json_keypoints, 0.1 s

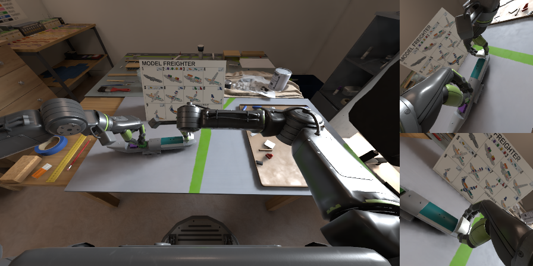R 469 59 92, 2 1 -100, 99 10 2, 37, tips 15 20 124, 24 73 126, 6 71 125, -10 43 56, -22 41 51. L 395 223 141, 0 -1 -100, -84 54 -1, 0, tips 15 -41 124, 24 -49 125, 6 -50 125, -10 -41 61, -21 -40 55. Base. Head 0 49. Camera 99 2 534, 65 0 -76, 0 -100 0
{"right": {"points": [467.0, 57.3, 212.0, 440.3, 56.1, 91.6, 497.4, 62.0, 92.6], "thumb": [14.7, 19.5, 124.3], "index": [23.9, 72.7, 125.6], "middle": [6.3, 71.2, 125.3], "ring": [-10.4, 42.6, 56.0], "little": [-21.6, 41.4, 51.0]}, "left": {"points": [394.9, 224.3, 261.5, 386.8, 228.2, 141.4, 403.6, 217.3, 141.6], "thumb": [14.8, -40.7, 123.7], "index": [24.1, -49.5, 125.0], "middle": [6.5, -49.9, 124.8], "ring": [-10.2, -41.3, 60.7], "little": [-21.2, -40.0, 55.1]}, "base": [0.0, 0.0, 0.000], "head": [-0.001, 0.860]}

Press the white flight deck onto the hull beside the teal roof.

{"right": {"points": [466.5, 56.5, 210.7, 447.4, 56.1, 90.3, 489.6, 60.4, 91.1], "thumb": [16.7, 40.5, 119.3], "index": [22.7, 61.5, 123.5], "middle": [5.5, 62.2, 122.8], "ring": [-10.6, 42.9, 55.6], "little": [-21.2, 41.3, 51.1]}, "left": {"points": [394.9, 224.3, 261.5, 386.7, 228.2, 141.4, 403.5, 217.3, 141.6], "thumb": [15.0, -44.3, 122.5], "index": [22.7, -47.2, 124.4], "middle": [6.3, -48.3, 124.1], "ring": [-10.4, -41.6, 60.7], "little": [-21.0, -39.5, 55.1]}}
